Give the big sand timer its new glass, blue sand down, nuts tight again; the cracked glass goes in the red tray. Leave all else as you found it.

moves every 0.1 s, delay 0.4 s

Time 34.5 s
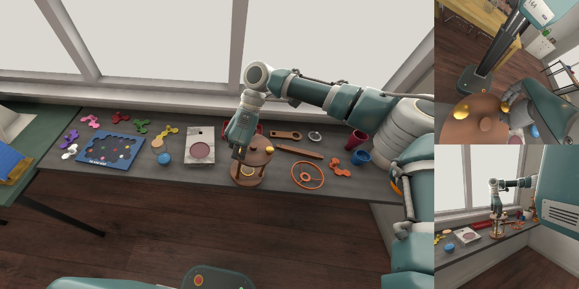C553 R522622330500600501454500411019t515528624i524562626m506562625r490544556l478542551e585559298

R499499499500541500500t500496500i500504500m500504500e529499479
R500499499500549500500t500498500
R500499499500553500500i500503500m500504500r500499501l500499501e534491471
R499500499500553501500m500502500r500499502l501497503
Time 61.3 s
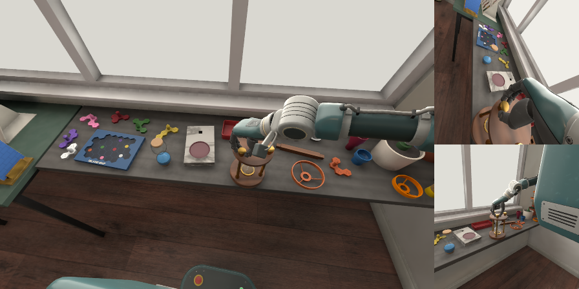C553 R521620330500600499419501558019t516529624i524563626m507563626r490540559l479540554e608544277

R499499499499457500500
R498499499499451499500
R498499498500448499500t499510497r500502499l500501499
R499499498500450500500e467507528
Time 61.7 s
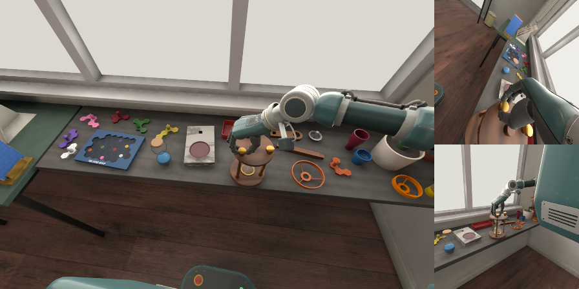C553 R521621330501600500401501511019t516529624i524563626m507563626r490541557l479541552e606556280

R499499498499461500500
R499499498499474499500
R499499498500487499500
hold
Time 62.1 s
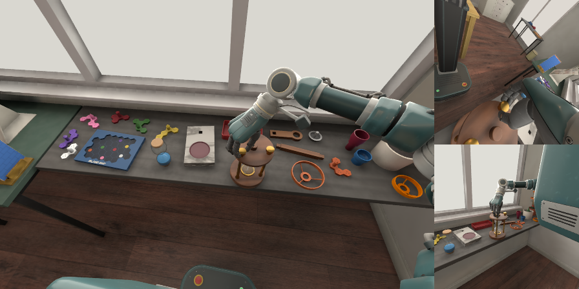C553 R521621330501600500419500441019t516529624i524563626m507563626r490543556l478542551e595561291

R499499499500499500500
hold
hold
hold
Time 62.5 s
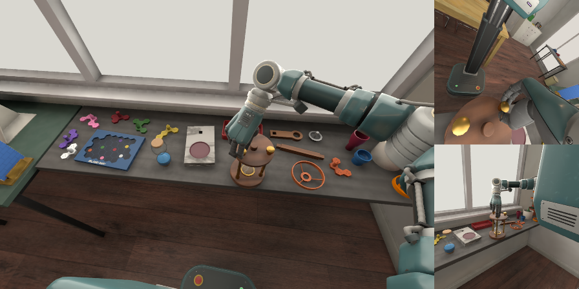C553 R522621330501600500436500423019t515529624i524563625m507562626r490543556l478542551e590562295

R499498499
R499496499
R499495499
R499500499
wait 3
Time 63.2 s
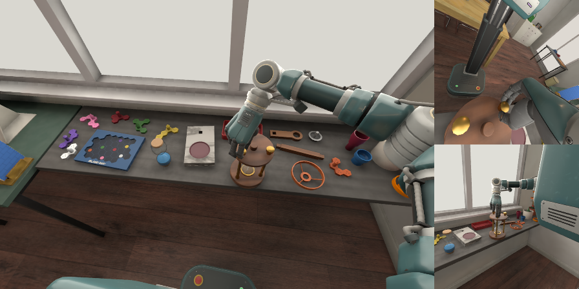C553 R521620330501600499436500423019t515529624i524563625m507562626r490543556l478542551e590562295

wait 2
R499499499500501499500t501508498i499496499m499495498
R499499499500502499500t500503499i500499499m500498499
R499499499500504500500t500499500i500501500m500501500
R499499499500508500500t500499500i500501500
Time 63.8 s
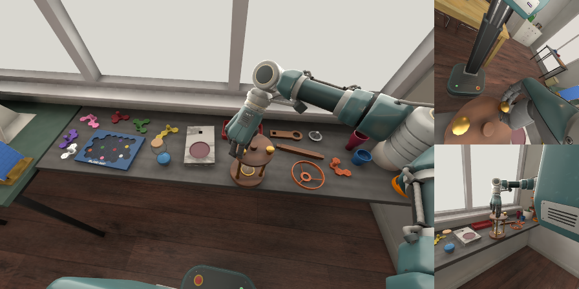C553 R521621330501600499436500423019t515529624i524562625m507562626r490543556l478542551e589562295

R499499499500518500500t500498500i500502500m500502500
R499499500500528500500t500498500i500503500m500502500
R499499500500536501500t500496500i500504500m500504500e525497480
R499499500500541501500t500498500i500504500m500505500r500498502l500499502
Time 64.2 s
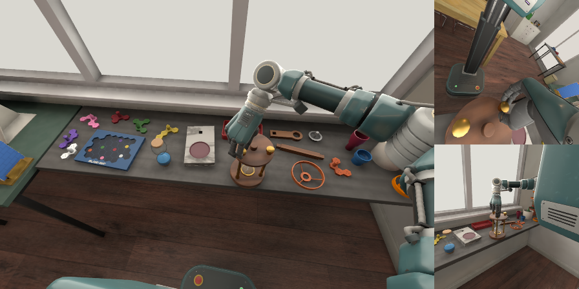C553 R521620330501600499431500428022t515527624i524564625m506564626r490543556l478542551e591562294

R499499500500544500500r500499504l500499503
R499499500500543500500r500497504l500499504
R499498500500535501500r500499506l501498505e516487483
R498498499500525501500r500500504l501498504
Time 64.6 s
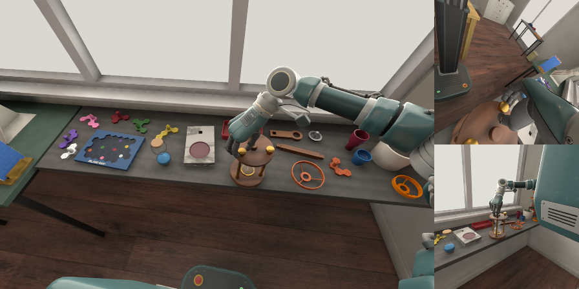C553 R521620330501600499404500471029t515524624i524568625m506568626r490543556l478542551e600561286

R498499500500514500500r500500504l500500502
Rl500500502
Rr500500502
hold
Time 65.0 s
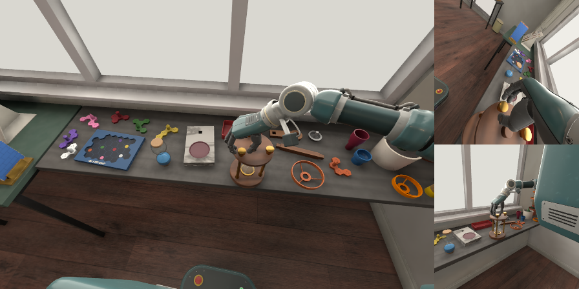C553 R521619331500600499403500523031t515524624i524569625m506570626r490540563l478540557e607556279

R499500498t500503500i500497500m500496500r500500501l501499501
R499500497500498500500t500505500i500495500m500494500
R499500497500495500500i500495500m500494500
R499500498500486500500t500504500i500495500m500494500
R498500499500475499500t500499500i500495500m500494500
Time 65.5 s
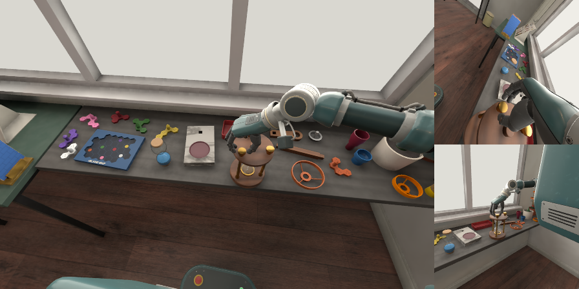C553 R521619331500600498404500527031t515524624i524569625m506570626r490540565l478539559e608555278

R499500499501462499500t500501500i499499500m500498499
R499500498501451499500t500506499i499498499m500497498r500500499l500501499e475509525
R499501498500446499500t501512497i499496498m500496497r500500497l500500498
R499500498500447499500t501512497i499495498m500495498l501500497e464502530
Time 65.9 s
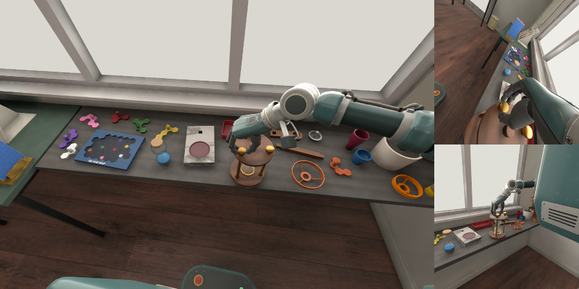C553 R521620330500600499401500512021t515528624i524564626m506563626r490540566l479539560e606558281

R499500497500458500500r500500497l501500497
R499500498500472500500t500511497r500500497
R499500498500486499500r500500497l500500498
Rr500500497l500500498
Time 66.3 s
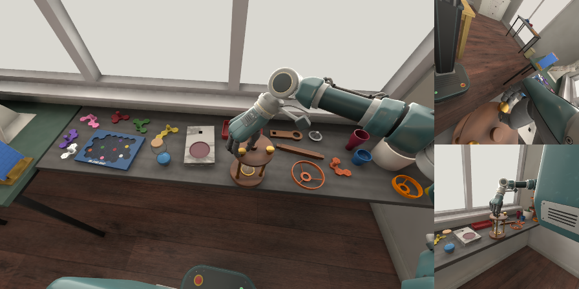C553 R521620330501600499418500443019t515528624i524563625m506562625r490540564l479539558e593561292

hold
R499500499500500500500r500501497l500501498
hold
hold
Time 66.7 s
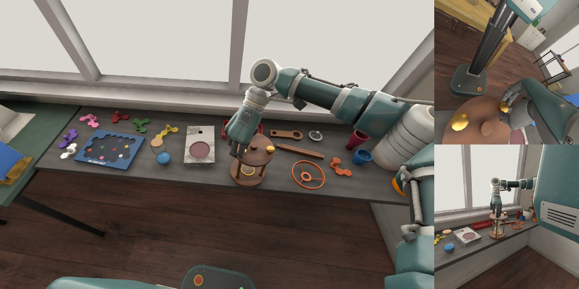C553 R521620329501600499443500418019t514528624i523563625m506562625r490540561l479539555e588561296

R499499498r499501499l500501499
R499498499
R499497499
R499496499r500501499l500501499
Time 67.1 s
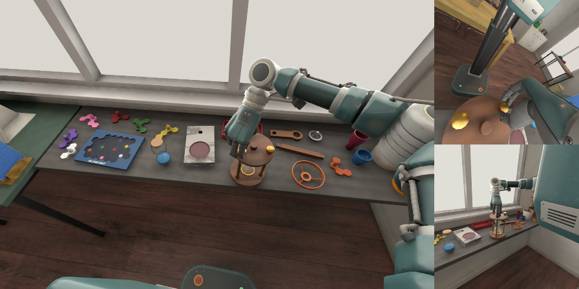C553 R521620330501600499444500417019t514529624i523563625m506562625r490541558l479540553e588561296

R499496499t501508498i500497499m500497498
R499497499r500501499
hold
Rt501507498m500496499
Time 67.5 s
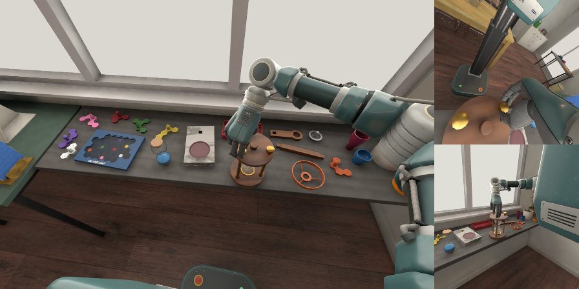C553 R521619330501600499443500418019t514529624i523563625m506562625r490542557l478541552e588561296

hold
R499498499
R498491499500503500500
R495486500500508500500
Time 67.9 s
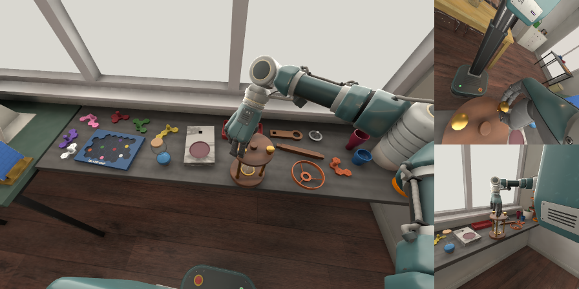C553 R521618330501600499443500418019t514529624i524563625m506563625r490542556l478542551e588561296

R486491501500517500500e503495498
R477499502500527500500e505497497
R475507503500534500500e509501494
R477512503500538500500t501509498i499496499m499495498e511505492
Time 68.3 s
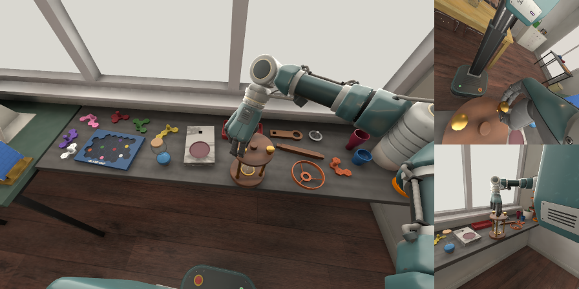C553 R521616330501600499440500420019t514529624i524563625m507563625r490542556l478542551e589560296

R479512503500540501500t501510498e512501491
R480513502500540501500t501511497i499495499r500501500
R483513502501540500500
R484512502501539500500
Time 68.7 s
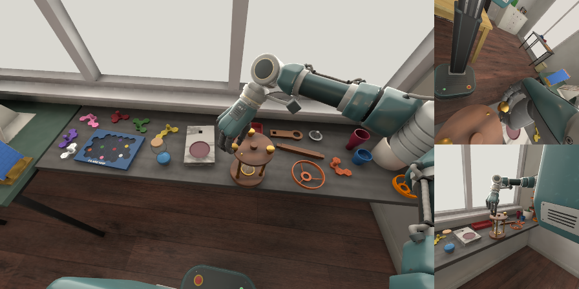C553 R512616331501600499413501451019t515529624i524563625m507563625r490542556l478542551e592559293

R486510501500535501500m500494498
R487509500500531501500
R488509500500531500500
R487509500500533500500
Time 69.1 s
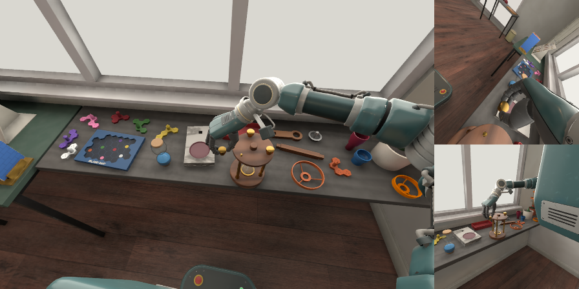C553 R505623333501600499400501509019t515529624i524563625m506563625r490543556l478542551e595557291

R487510500500534500500
R487511501501537500500e489547505
R486511502501540500500e481549508
R486512502500541500500e470535513
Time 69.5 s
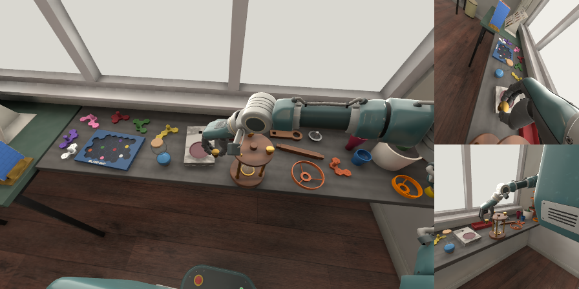C553 R500626333500600498413501549019t515529624i524563625m506563625r490543556l478542551e594553292

R485511502500541500500e463527515
R486513501500541500500e458526514
R488514501501541499500e455524512
R489515501500540499500e453524509
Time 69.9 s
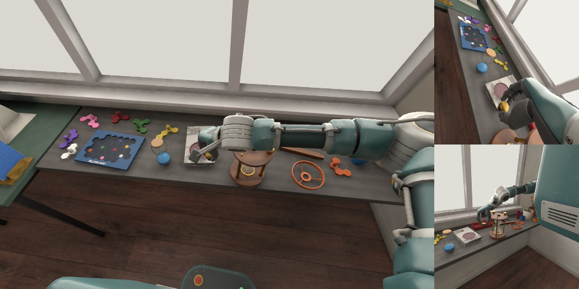C553 R494632334499600499458501591019t515529624i524563625m506563625r490543556l478542551e583570297

R488516500500540500500e453525505
R488517500500541500500e452525501
R489518500500541499500e453525497
R490520500499540499500e454525493
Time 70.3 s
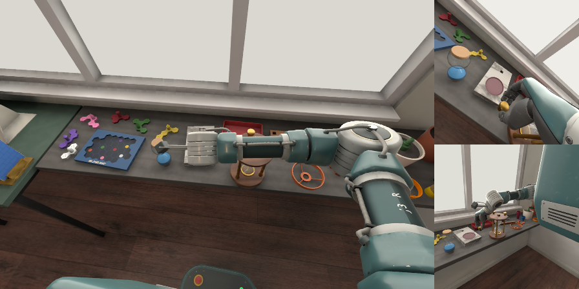C553 R489637335498600500518500598019t515529624i524563625m506563625r490543556l478542551e565581303

R490522500500540500500e457517493
R491525500500540500500e459505496
R493528500500539500500t500510497e461502496
R496528501500531500500e469507492
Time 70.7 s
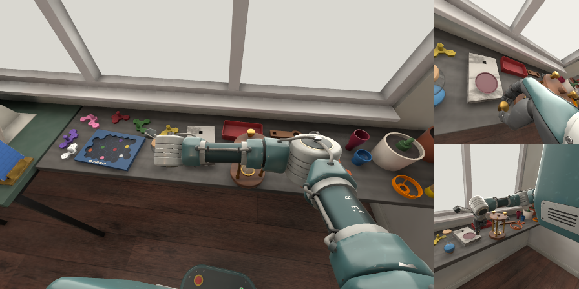C553 R484645336499600501571501570019t515529624i524563625m506563625r490543556l478542551e545592302

R498527500501521500500e478510490
R500520499501510500500
R501512499500503500500
R500505500t500508498m501496498
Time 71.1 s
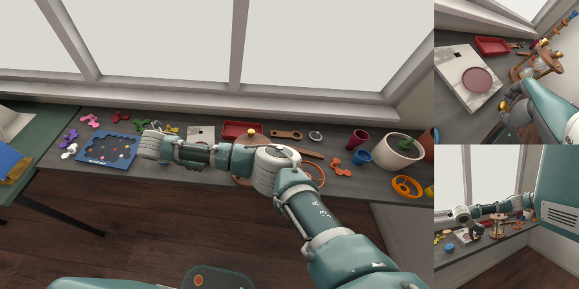C553 R481656336500600501598500519019t514529624i524563625m506563625r490543556l478542551e529595299

Rt500506499i499496499m501497499
Rt500508499m500496499
Rt501509498
R500500499500500500500t501511497i499495498m500495498
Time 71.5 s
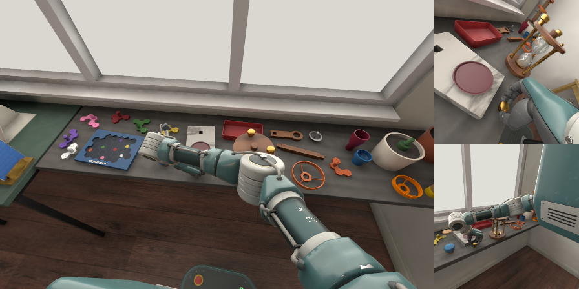C553 R481664336500600501600500506019t514529624i524563625m506562625r490543556l478542551e525597297

hold
hold
Ri499495499
R500499499
hold
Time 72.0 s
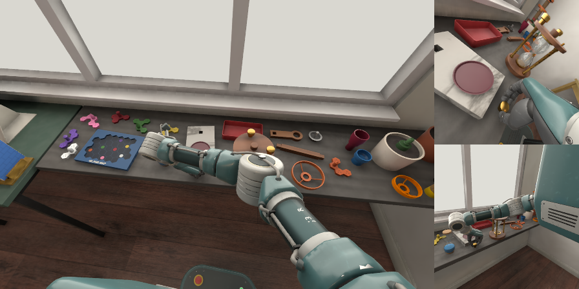C553 R481664337500600501600500505019t514529624i524563625m506563625r490543556l478542551e525597297

hold
hold
hold
R500500499t501505499i500497499m500497499
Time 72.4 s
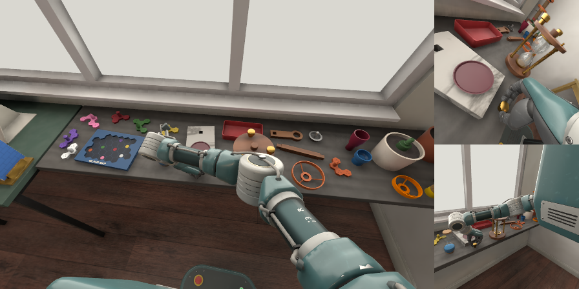C553 R481664336500600501600500505019t514529624i524563625m506563625r490543556l478542551e525597297

R501501499t500499500i500499500m500499500
Ri500501500m500501500
R501501499t500499500i500502500m500502500
Rt500499500i500503500m500503500
Rt500498500i500503500m500503500
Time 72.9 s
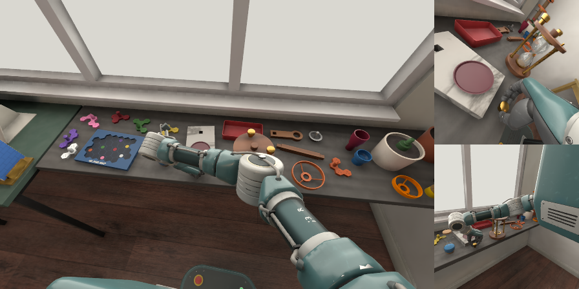C553 R481664336500600501600500506020t514528624i524563625m506563625r490543556l478542551e525597297

Rt501495500i500506500m500507500r500498503l501498502
Rt501496500r500499503l500499503
Rr500498507l500498506
Rr500499505l500500504
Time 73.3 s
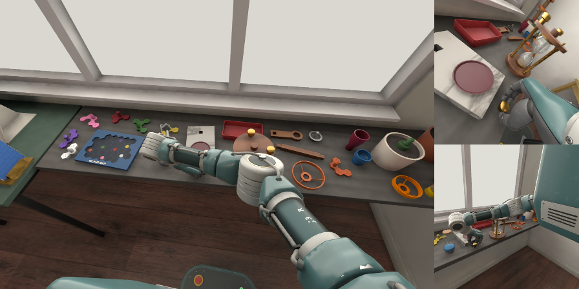C553 R481664336500600501600500506025t514526624i524566625m507566625r490543556l478542551e525598297

R500494499r500500504
R500485499r500500502l501500502
R500472500r500500502e507480512
R501460500500502501500e510461521
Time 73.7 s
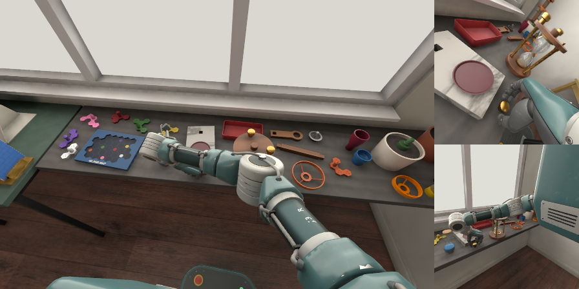C553 R481664336500600501600500506034t515522624i524571625m507571625r490541563l478540556e525598297

R505452500500504500500r500499501l500500501e512450523
R510450501500506500500r500499501l500499501e513447520
R517451503500508500500e517448516
R524454505500509500500e521452512
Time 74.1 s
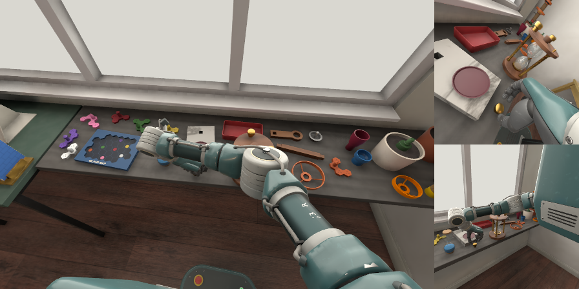C553 R481653337499600501600501505034t515522624i524571625m507572625r490541565l479540558e529589302

R531459508499510500500e527459507
R537464510499511500500e529466504
R542470511500511500500e532471502
R544474512500511500500
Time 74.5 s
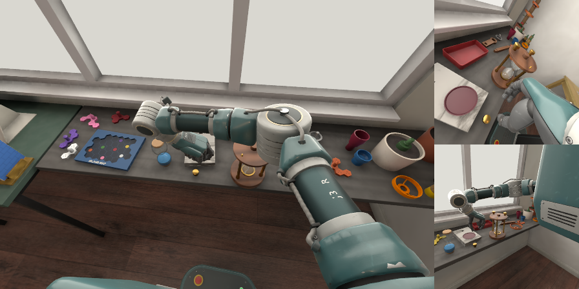C553 R488633338500600502600500494034t515522624i524571625m507572625r490540566l478539559e536567309

R544476512500510500500e529465496
R544477513500509500500e523455494
R544480512500508500500e519458492
R542487512500507500500e518470491
